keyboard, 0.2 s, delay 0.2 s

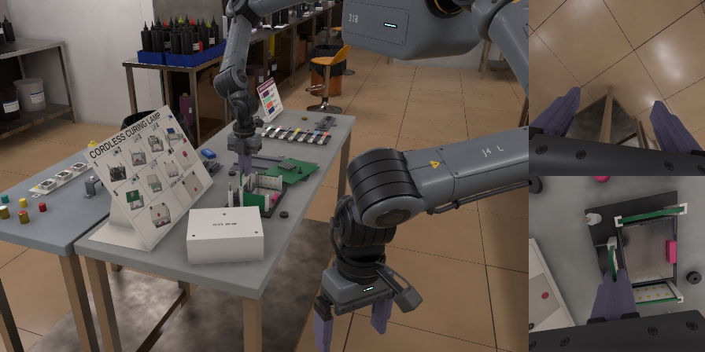R -58 595 1249, 0 100 1, 95 0 -31, 4. L 137 527 516, 0 100 0, -91 0 -41, 94. Base. Camera 693, 0 44 90, 100 0 0

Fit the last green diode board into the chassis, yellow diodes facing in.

R> f14 x4
